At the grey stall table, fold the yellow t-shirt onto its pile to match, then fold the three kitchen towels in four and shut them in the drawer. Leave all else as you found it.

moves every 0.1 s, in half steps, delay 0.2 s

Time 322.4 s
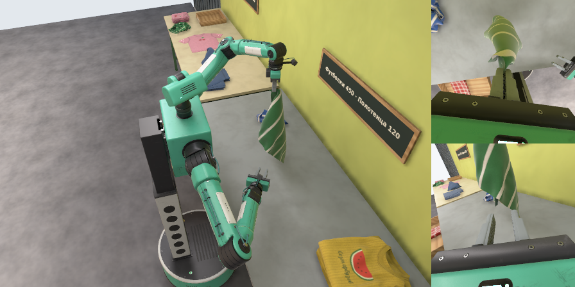C543 R544807524536509593593499464029e500771389 L561732591500600500489500401002e504702661

hold
hold
hold
hold
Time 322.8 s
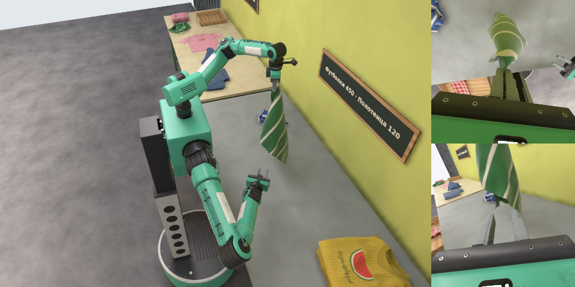C543 R544807524536509593593499464029e500771389 L561732591500600500489500401002e504702661

hold
hold
hold
hold
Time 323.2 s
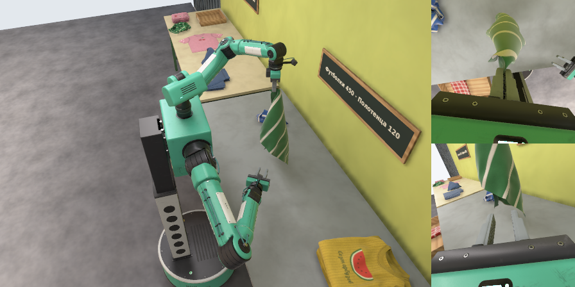C543 R544807524536509593593499464029e500771389 L561732591500600500489500401002e504702661

hold
hold
hold
hold
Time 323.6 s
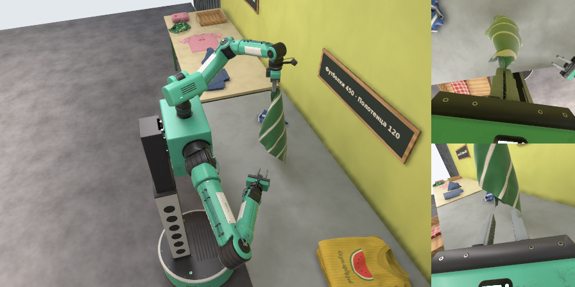C543 R544807524536509593593499464029e500771389 L561732591500600500489500401002e504702661

hold
hold
hold
hold
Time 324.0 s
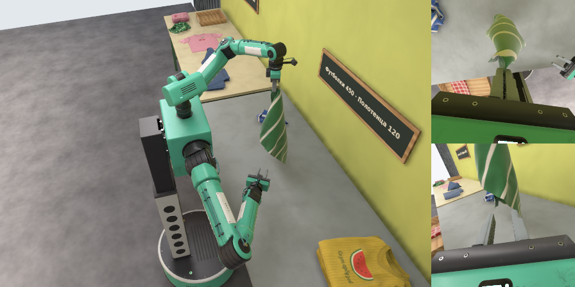C543 R544807524536509593593499464029e500771389 L561732591500600500489500401002e504702661

hold
hold
hold
hold
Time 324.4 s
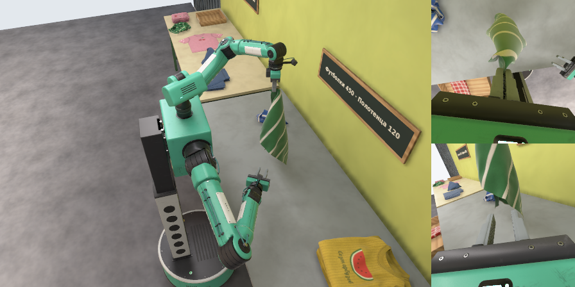C543 R544807524536509593593499464029e500771389 L561732591500600500489500401002e504702661

hold
hold
hold
hold
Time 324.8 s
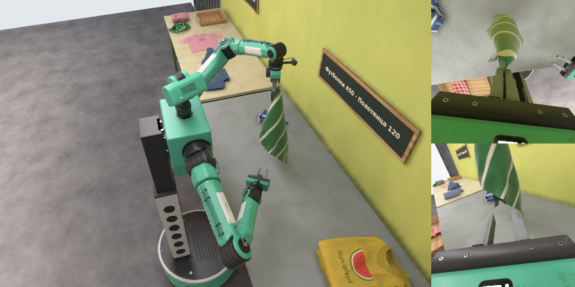C543 R544807524536509593593499464029e500771389 L561732591500600500489500401002e504702661

hold
hold
hold
hold
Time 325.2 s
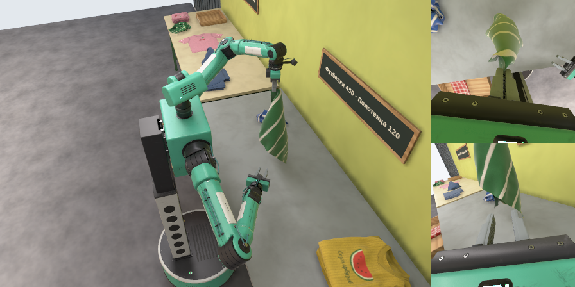C543 R544807524536509593593499464029e500771389 L561732591500600500489500401002e504702661

hold
hold
hold
hold
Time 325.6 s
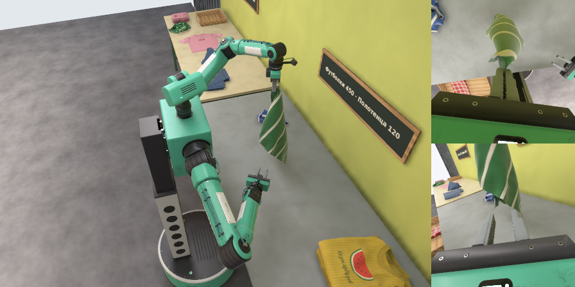C543 R544807524536509593593499464029e500771389 L561732591500600500489500401002e504702661

hold
hold
hold
hold
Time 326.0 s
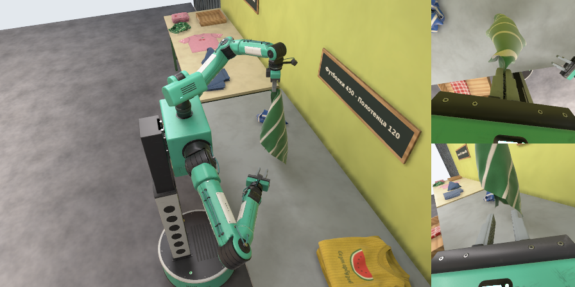C543 R544807524536509593593499464029e500771389 L561732591500600500489500401002e504702661

hold
hold
hold
hold
hold
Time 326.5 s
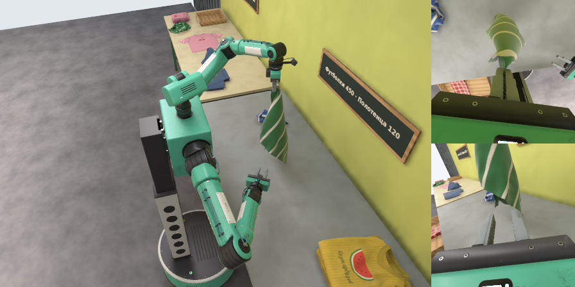C543 R544807524536509593593499464029e500771389 L561732591500600500489500401002e504702661

hold
hold
hold
hold
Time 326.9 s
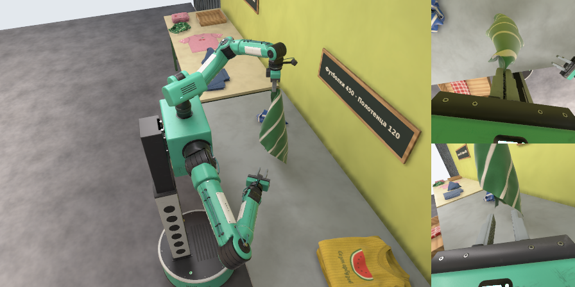C543 R544807524536509593593499464029e500771389 L561732591500600500489500401002e504702661

R491510519500504500500
R486522537500510500500
R481532551500514500500
R478540560500516500503
R475548568500518500500
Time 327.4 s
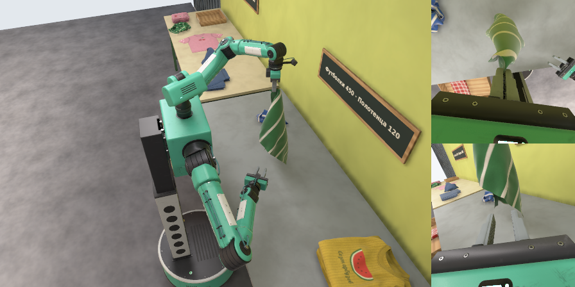C543 R542810529540508591592500460029e501777391 L561732591500600500489500401002e504702661

R475552572498520500500
R475552574498520500500e520610581
R475552574498520500500e510608588
R477546578500522500500e500606594
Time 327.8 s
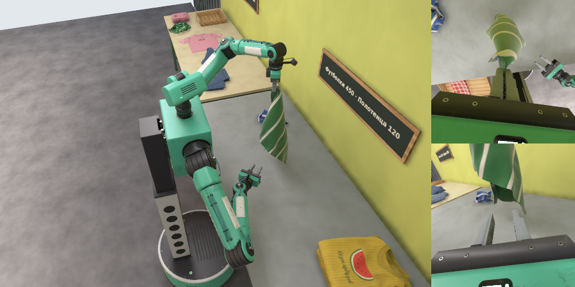C543 R538821543552509585585500448032e505798403 L561732591500600500489500401002e504702661

R483542579500522500500
R492534585498520500500
R502530588498520500500
R510524588500522500500e492572619
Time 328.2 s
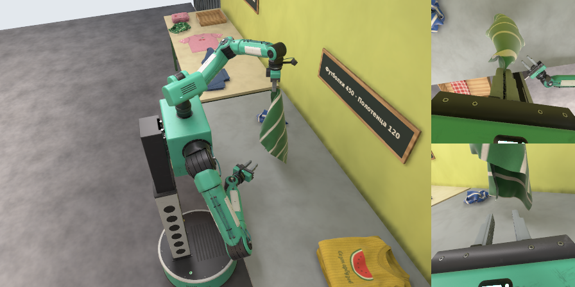C543 R535830559564509576577500436032e505820422 L561732591500600500489500401002e504702661

R516520585500520500500
R523512577500514498500
R528508564500508500500
R529504544
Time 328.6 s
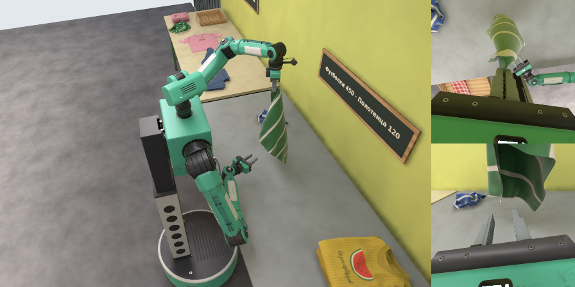C543 R538835577574509566567500425032e503836446 L561732591500600500489500401002e504702661

R526502528
R517500513
Re515496507
hold
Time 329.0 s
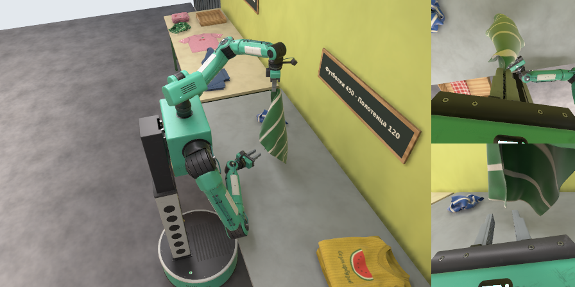C543 R544836586576509565565500424032e504839458 L561732592500600500489500401002e504702661

hold
hold
hold
R498498498
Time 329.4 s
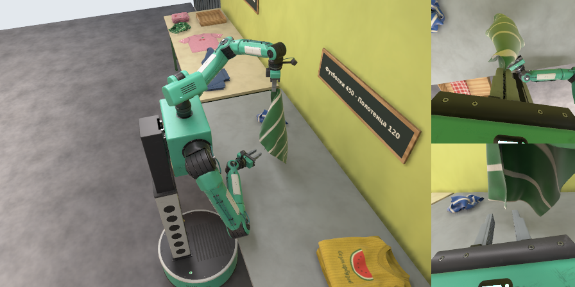C543 R545836586576509565565500424032e506839458 L561732591500600500489500401002e504702661

R498498496
hold
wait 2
R517500513
R534500530
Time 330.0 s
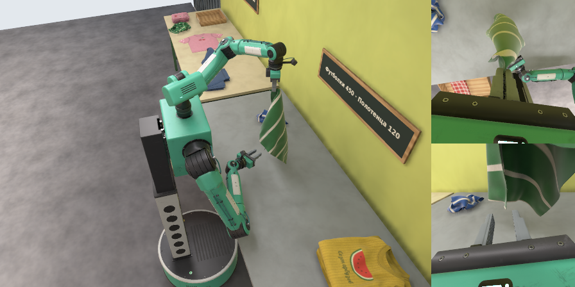C543 R545836586576509565565500424032e506839458 L561732591500600500489500401002e504702661

R543500537
R541502537
R541502537e529492538
R538502533e529492536
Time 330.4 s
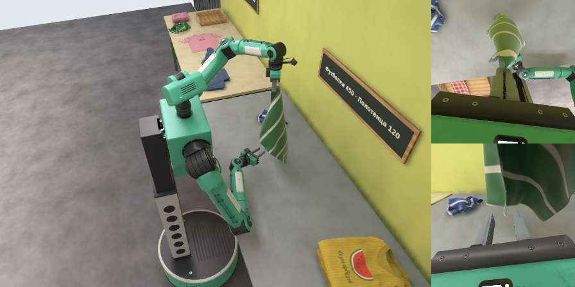C543 R552837592576509565565500424032e508839463 L561732592500600500489500401002e504702661

R525500520
R506500506498500500500
hold
hold
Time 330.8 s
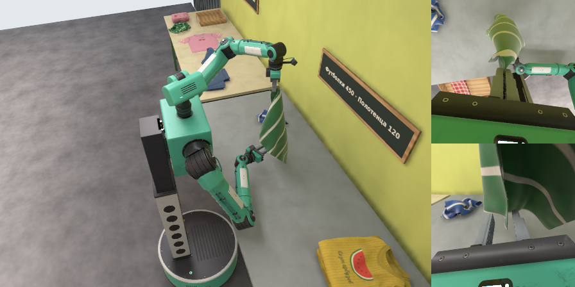C543 R559837598576509565565500424032e513838469 L561732592500600500489500401002e504702661

hold
R500498498500500500483
hold
hold
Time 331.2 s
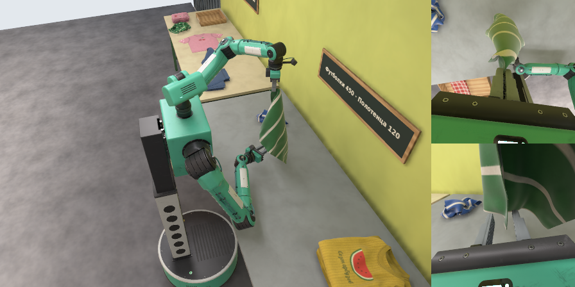C543 R558837598576509565565500424032e513838469 L560732591500600500489500401002e504702661

hold
R498498500500500500485
hold
hold
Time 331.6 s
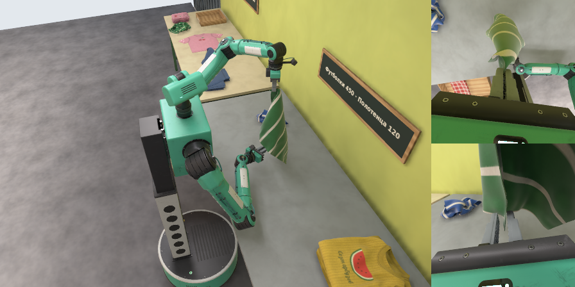C543 R558837597576509565565500424005e513838469 L561732592500600500489500401002e504702661

R498498498
hold
hold
hold
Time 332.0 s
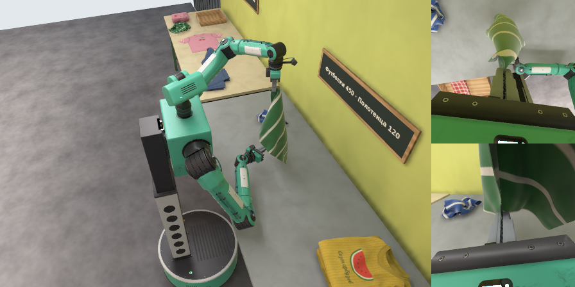C543 R558837598576509565565500424002e513838469 L561732592500600500489500401002e504702661

hold
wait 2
R496496498 L508498505500492500500
R494492496500500502500 L521498515500484500500
R494488494496500504500 L532498522500478500500
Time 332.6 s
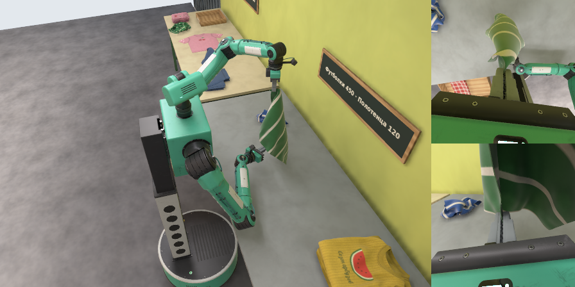C543 R558837598576509565565500424002e513838469 L561732592500600500489500401002e504702661

R493486492494502506500 L538500525500472500500
R491484493493502509500 L542500529500468498500
R489482491493500511500 L544500531500466498500
R489480491493500511500 L544498531500464498500e509498487
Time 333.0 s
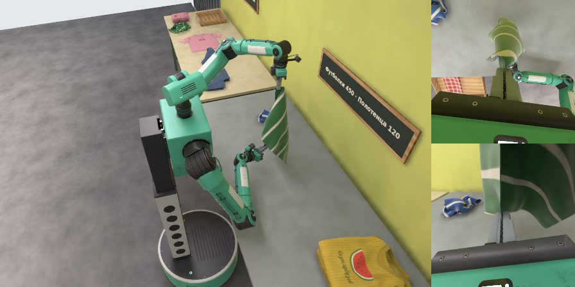C543 R557835597576514564564500423002e514837469 L568733596499600500507500400002e505703660

R489480489491502511500 L544498531500464500500e511496485
R491480489491502511500 L542498529502464500500e513498483
R489478487491500511500 L542502529500464500500e515502483
R489478487491500511500 L540502529500464498500
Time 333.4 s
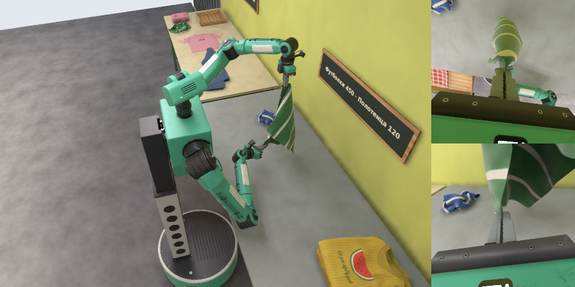C543 R555831595575524562564500423002e516836469 L578733603500600500532500405002e506703658

R489478487489502511500 L540500527500464498500
R491476485489502511500 L538502527502464498500
R489476483489500513500 L538506529502464500500
R491474481489500515500 L538508529500464500500
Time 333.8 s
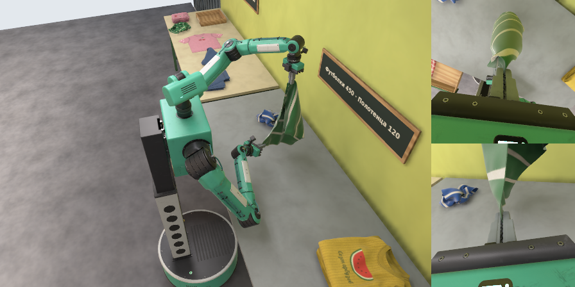C543 R553827592573534560563500423002e519834470 L587734609500600500555500417002e509703655

R491474481489502515500 L538510527500464498500
R491472479487502515500e525484514 L536512530500464498500
R491470479487502515500e527482514 L534512528500464498500
R490470477487502517500 L532514526500464500500
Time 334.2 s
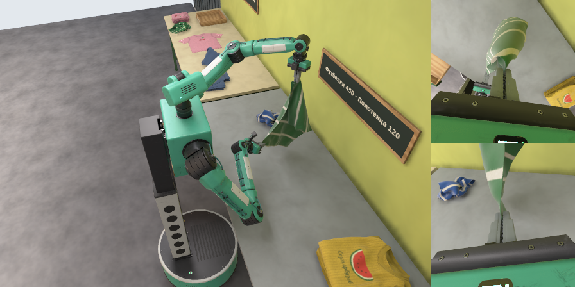C543 R552823588569546556563500422002e523832472 L596736616500600500575500434002e512705652

R490470475487502517500 L532516524502464500500
R490468475485500515500 L528518522502464500500
R490470477487500515500 L523518518500464498500e517510481
R487470479487500515500 L519520517500464498500e515510483
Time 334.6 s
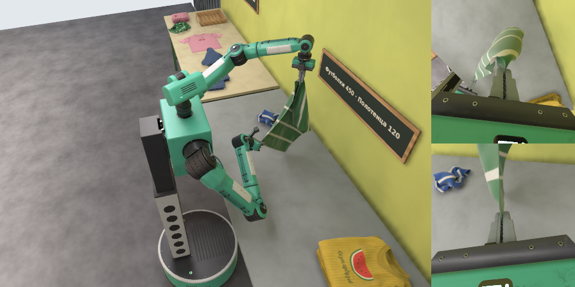C543 R550817584563559551562500422002e527829475 L603739621500600500589500455002e516707648

R485470479487502515500 L515522513500466498500e515510485
R483468479487502515500 L515524509500466500500e517518485
R481466479489500515500 L513528509500466500500e515520489
R481468479489500515500 L511532509500466500500
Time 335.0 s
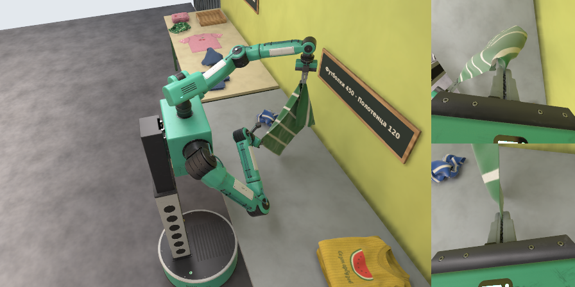C543 R547811579556570545562500422002e531827480 L608744625500600500598500479002e518708646

R481468479487500515500e520480533 L511534507500464498500
R479466481487500515500e551448519 L509536507500464498500
R479466481489500515500e588406494 L507538508500466500500
R481466479489500515500e595386484 L506538506500466500500
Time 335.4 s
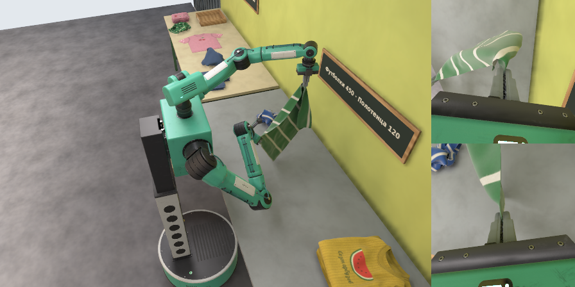C543 R544804575548579539563500422002e534824487 L611751627500600500600500505002e520712646

R483468479489500515500e577394487 L506536504500466500500
R483468481489500515500e556408494 L504536504500468500500
R483468483489502513500e544420497 L502534504500468500500
R485466487491500513500e536430496 L502532504500468498500
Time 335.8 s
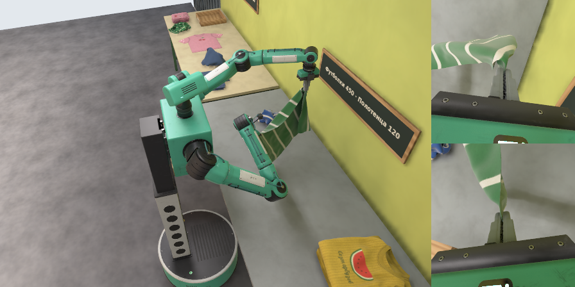C543 R540798572540586532562500422002e551804486 L613759628500600500596500529002e521715646

R487466489491500511500e530436500 L502534502500468498500
R489466489493500511500e524442498 L502534502500468500500
R489468489493500511500e520446499 L502532502500470500500
R489468489493500511500e518450497 L502532502500470500500
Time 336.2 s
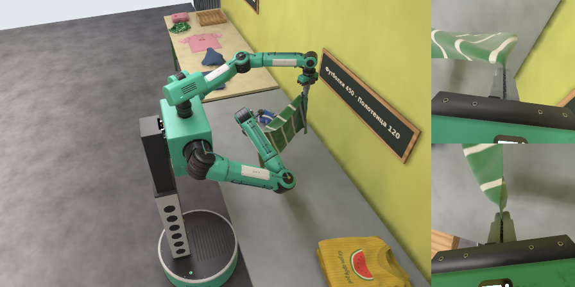C543 R537791569533591526562500422002e559788486 L614767629500600500587500550002e521718648

R489468489493500509500e518444495 L500534502500470500500
R489466491493500509500e518440493 L500534502500470500500
R491468491493500509500e515440489 L500532502500470500500
R493470492495500508500e511448489 L500528500500472500500
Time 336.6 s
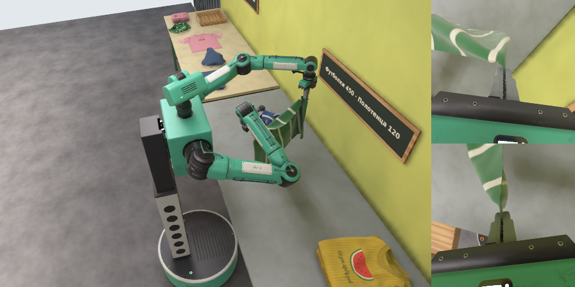C543 R535785567527594521562500422002e563777486 L615774630500600500574500567002e522721648

R493474492496500506500e507458491 L498526498500476500500
R494480494496500504500e506466494 L496520498500482500500
R496484496498500504500e503474492 L496512498500488498500
R498490498e501486492 L498504500500494498500
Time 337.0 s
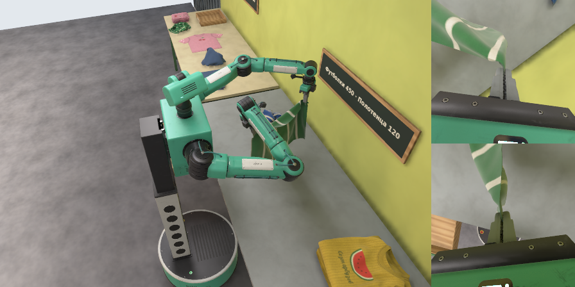C543 R534779566522596518562500422002e566766485 L615781630500600500560500580002e523724648

hold
L498498498
hold
hold
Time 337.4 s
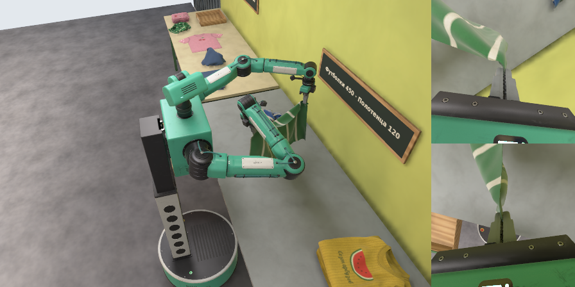C543 R534778566520596517562501422002e566762484 L615782630500600500557500582002e523725649

hold
L496496496
hold
L498496496
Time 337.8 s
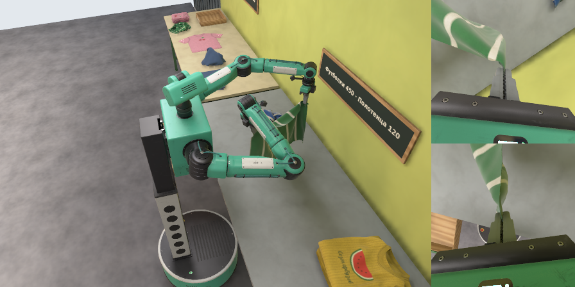C543 R534778566520596517562501422002e566762484 L615782630500600500557500582002e523725649

hold
hold
hold
hold
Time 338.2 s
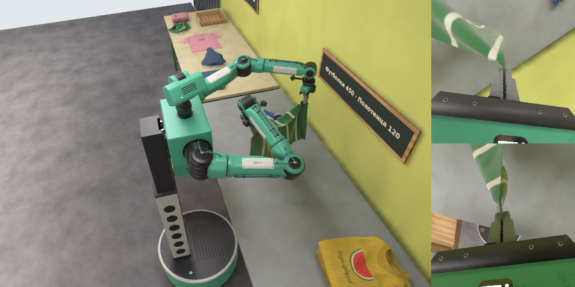C543 R534778566520596517562501422002e566762484 L615782630500600500557500582002e523725649

hold
hold
hold
hold
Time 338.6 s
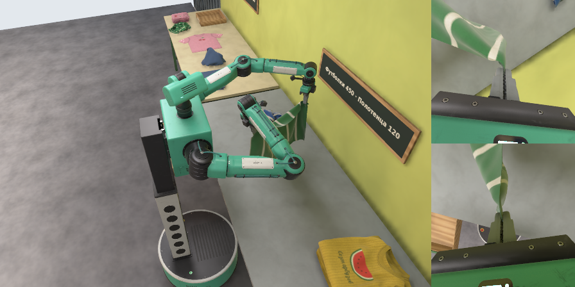C543 R534778566520596517562501422002e566762484 L615782630500600500557500582002e523725649

hold
R489510493500500498500e501486486 L496510498500494500500
R481524485e502474474 L496524498500490500500
R479530481502500498500e502474468 L496530498500490500500
